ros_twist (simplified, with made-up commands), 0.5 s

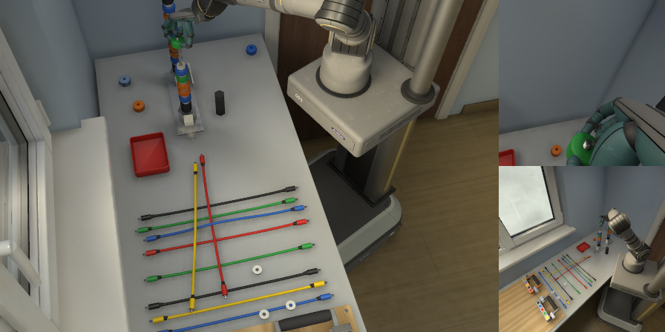R 396 -290 319, 40 11 -91, 27 -96 0, 17, tips 14 18 90, 15 58 91, 6 37 56. Base. Camera 915 683 1344, -35 -45 -82, -79 61 0

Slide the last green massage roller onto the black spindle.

twist: {linear: {x: 0.000, y: -0.001, z: -0.112}, angular: {x: 0.00, y: 0.02, z: -0.01}}
gripper: {position: 0.014}
thumb: {thumb_x: 0.000, thumb_y: 0.000, thumb_z: 0.000}
index: {index_x: 0.000, index_y: 0.000, index_z: 0.000}
middle: {middle_x: 0.000, middle_y: 0.000, middle_z: 0.000}
cmd_vel: {linear: {x: 0.000, y: 0.000}, angular: {z: 0.000}}
